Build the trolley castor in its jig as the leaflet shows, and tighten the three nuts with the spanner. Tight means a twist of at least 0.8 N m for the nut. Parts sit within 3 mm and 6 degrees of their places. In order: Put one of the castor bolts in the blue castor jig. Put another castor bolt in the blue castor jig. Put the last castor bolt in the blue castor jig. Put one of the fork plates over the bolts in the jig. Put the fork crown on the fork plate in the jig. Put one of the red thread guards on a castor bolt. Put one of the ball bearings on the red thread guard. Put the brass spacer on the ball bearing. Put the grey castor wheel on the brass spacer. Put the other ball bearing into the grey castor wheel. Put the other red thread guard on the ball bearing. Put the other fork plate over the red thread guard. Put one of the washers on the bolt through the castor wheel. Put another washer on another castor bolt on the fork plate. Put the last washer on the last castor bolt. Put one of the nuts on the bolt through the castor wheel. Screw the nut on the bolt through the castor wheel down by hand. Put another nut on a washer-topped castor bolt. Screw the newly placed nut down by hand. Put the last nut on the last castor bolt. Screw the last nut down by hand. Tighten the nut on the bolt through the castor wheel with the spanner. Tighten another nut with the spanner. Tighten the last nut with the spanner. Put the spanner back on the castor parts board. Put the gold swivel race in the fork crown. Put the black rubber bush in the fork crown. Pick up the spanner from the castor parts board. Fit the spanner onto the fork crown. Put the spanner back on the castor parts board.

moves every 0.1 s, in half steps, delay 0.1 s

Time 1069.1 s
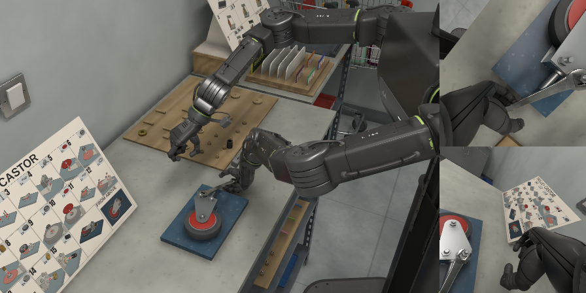C537 R475699497500600500412500452015t514520591i514559591m505536562r491534556l482533550e542634564 L503727506426550544457414526021t513478605i520444606m506443606r492466555l482467550e547652431

L503498503506504510500t500494500i500506500m500507499
L504494499510506515500t500495500i500506500m500507499
L507490496514508519500t500495500i500506500m500507500
L507486496516510524500t500495500i500507500m500506500
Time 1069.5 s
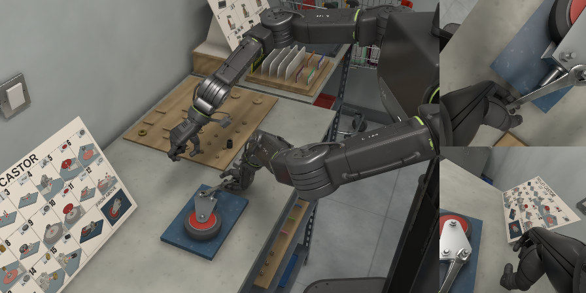C537 R475699497500600500412500452015t514520591i514559591m505536562r491534556l482533550e542634564 L503727507424544548463410523007t513471605i520451606m506452605r492466555l482467550e547654431

L506484495518512527500t500494499i500507499m500506499
L504482496519514528500t500494500i500502499
L503480497521514527500t500496499i499504499
L503480497521514527500t501488495i498507497m499505497r500500498l500500499
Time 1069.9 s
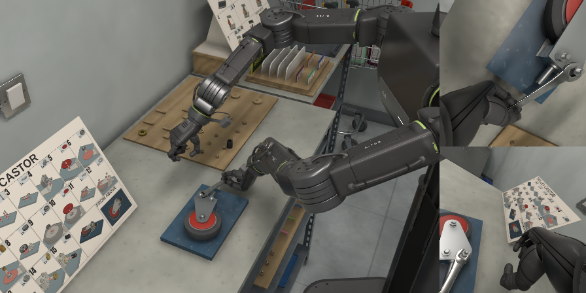C537 R475699497500600500412500452015t514520591i514559591m505536562r491534556l482533550e542634564 L503723507422526557479403515000t513466605i520456606m506458605r492466555l482467550e549656424

L504482496521514527500t502479489i496513495m498510494l500500498
L504484496520512525500t503474485i496514493m498512492r500500497
L503486497519510521500t503476486l501500498
L502490496512506513500t503476486i497516492m497512493r500500498l501500498
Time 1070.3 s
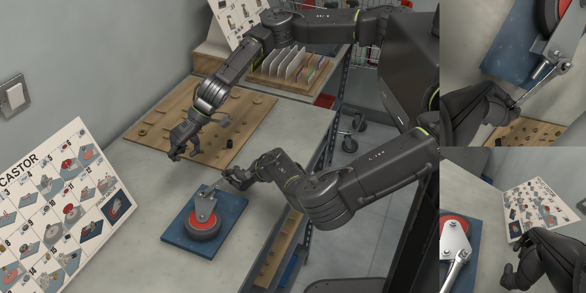C537 R475699497500600500412500452015t514520591i514559591m505536562r491534556l482533550e542634564 L503720507425506565495400504000t513462603i518458605m506460604r492466553l482467548e553661417

L500494497507504507500i496515493r500500498
Lr500500498l500500498
L501498499t503477487r500500498l500500498
Li494514493r500500498
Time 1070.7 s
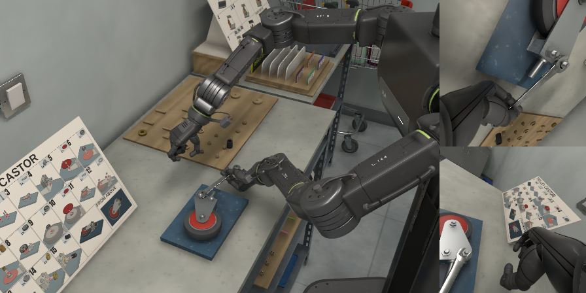C537 R475699497500600500412500452015t514520591i514559591m505536562r491534556l482533550e542634564 L503719506426500567500400500000t514461602i522459605m505464602r492466550l483467546e555663415

Lm499507495r500499498l500499498
hold
L504498499
L509498492500508500500r499499499l500499499
L514498485500518500500
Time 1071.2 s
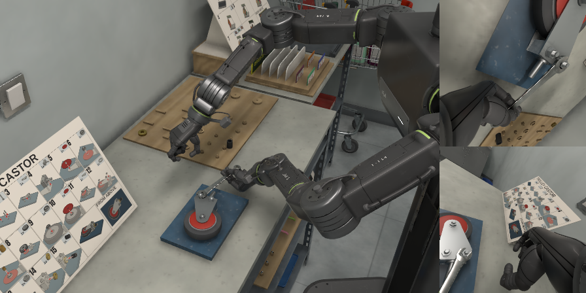C537 R475699497500600500412500452015t514520591i514559591m505536562r491534556l482533550e542634564 L503719506426500567500400500000t514460602i520458605m505464602r492465548l482466543e555663415

L517498480500524500500
L520498477499526501500r500499499
L520498474500526500500
L523498472500526500500
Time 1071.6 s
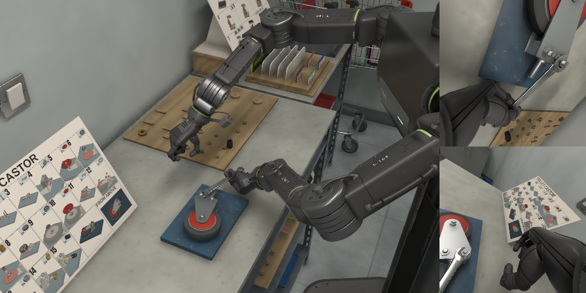C537 R475699497500600500412500452015t514520591i514559591m505536562r491534556l482533550e542634564 L506719504436500577500400500000t514460602i520458606m505464602r491464547l482465543e554660410

L519498476500518500500
L514500480
Lm499508495
hold
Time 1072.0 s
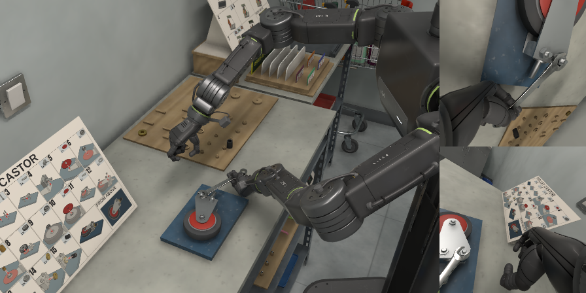C537 R475699497500600500412500452015t514520591i514559591m505536562r491534556l482533550e542634564 L508718503444500583500400500000t514460602i520457606m505463602r491464547l482465543e554657407

L509500486
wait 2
L505500493500492500500m499509494
L500500500500484500500
L496500504500480500500
